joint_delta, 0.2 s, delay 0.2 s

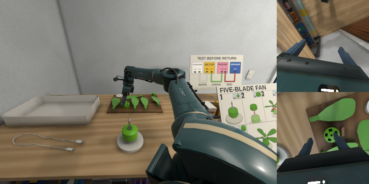R joints 112 63 -123 54 -64 77 -49, 528 -550 71, 19 14 -97, 57 -82 -1, 70. L joints 138 29 -119 76 -50 98 -141, 485 191 287, 0 0 -100, 0 100 0, 110. Torso joints 265. Base. Head -55 24. Camera 82 -76 427, 52 -75 -41, -82 -57 0

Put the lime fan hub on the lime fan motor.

R524484466516437472873499 B500500500 E501500
